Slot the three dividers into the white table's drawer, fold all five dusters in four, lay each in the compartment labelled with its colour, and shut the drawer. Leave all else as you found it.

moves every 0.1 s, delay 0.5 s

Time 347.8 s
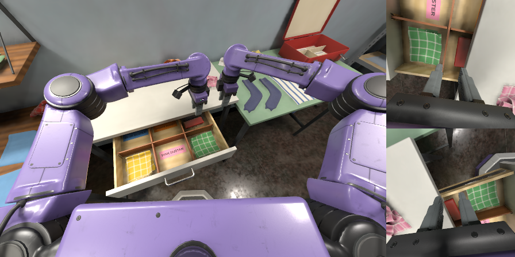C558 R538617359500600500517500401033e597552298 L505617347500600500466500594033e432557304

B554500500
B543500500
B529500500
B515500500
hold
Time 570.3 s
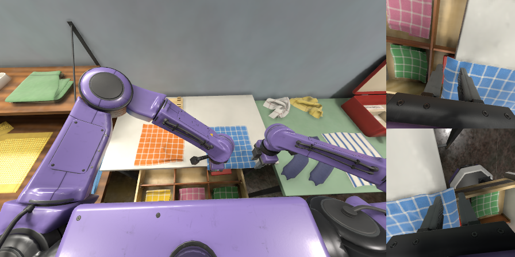C558 R575651295500599486504486401032e635574247 L523651292500600500496500600031e454551304

R492498507 L490499499498496500500
R484497514 L481498498497492500500
R476495520501500500500 L473497498496489500500
R473494522501500499503e490526532 L469497499495487500500
R472494522e488526533 L468497499495487500500
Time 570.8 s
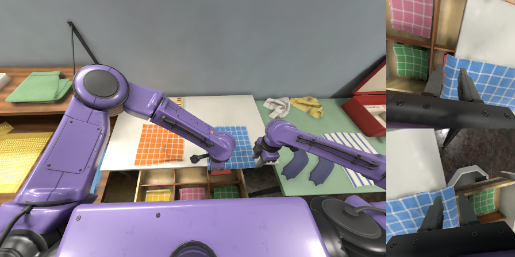C558 R575648295500599483504483401032e634574248 L523649292500600500496500600031e453549303

R472494522502500500500 L469497497495487500503
R473494522 L469497497495487501500e470495499
R473494522 L469498497495487501500e471496498
R473495522502500500500 L469498497495487502500e472496497
R472495521 L470498497495487502500e472496496
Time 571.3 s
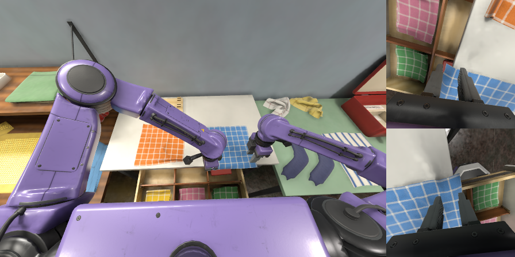C558 R568647302501599484504484401032e632581258 L515648291500600495483505598031e445547303

R472495521502500500500 L470498497495487502500
R473494521502500500500 L470498497495487502500
R473495520 L470499497495487502500
R473495519502500500503 L470499496495487502500
R473495519 L471500496495487502500
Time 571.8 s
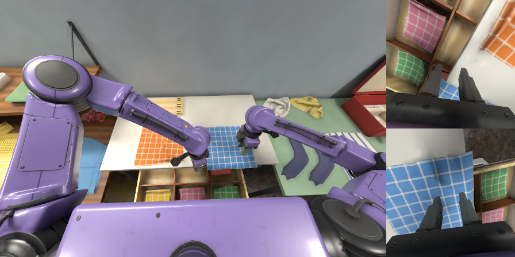C558 R557644310500599486504486401035e626588270 L503647290501599489466510593034e433544303

R473496519502500500500 L471500496495487502500e473499492
R473496519 L471500496495487503500e474500492
R473496519502500500500 L472500496495487503500e474500491
R473496518 L472501496495487503500e476498490
R473496517502500501500 L473501495495487503500e477499490
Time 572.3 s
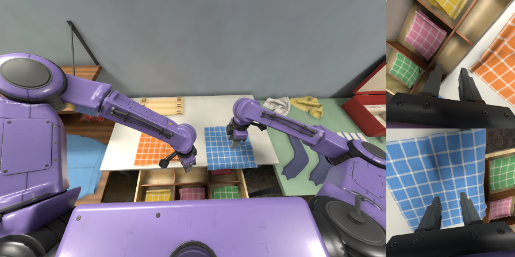C558 R547642318501599488503488401038e618591281 L491646289501599483450515585034e423542300

R473497517502500501500 L473501495495487504500e478500490
R473497516 L473502494495487504503e479500490
R473497516502500500500 L473502495495487504500
R473497516502500500503e475504516 L473503494495488504500
R473498515502500500500e475504515 L474503494495488504500
